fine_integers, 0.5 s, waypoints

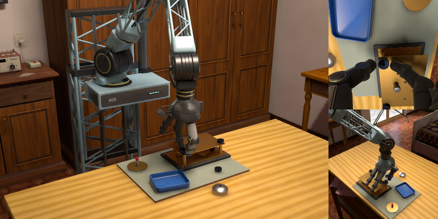R 704 5 88, 0 0 -100, -100 5 0, 28, tips 0 -27 176, 30 124 157, 0 25 178, -30 124 157. Camera 1799 -636 699, -83 43 -35, 46 89 -1
70390,458,8772,-21590,22810,25,2833,0,-2699,17555,3034,12441,15704,0,2464,17836,-3034,12415,15746

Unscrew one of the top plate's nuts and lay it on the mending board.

70286,422,8736,-21666,22740,25,2032,0,-2299,17655,3034,12447,15697,0,1864,17836,-3034,12444,15720
